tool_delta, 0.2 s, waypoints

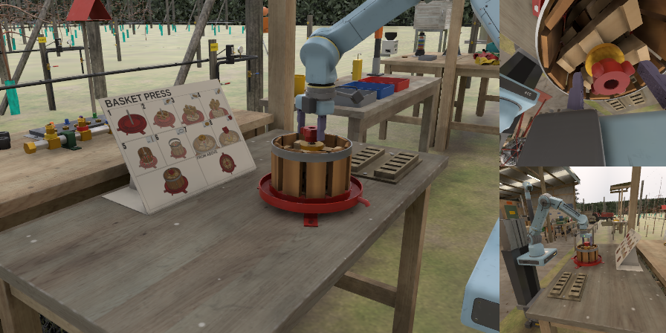R 161 276 1029, 0 100 1, -46 -1 89, 72. Base. Camera 1256, 0 32 95, 100 1 0

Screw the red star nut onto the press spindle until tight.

R485502501500500449499 B500500500
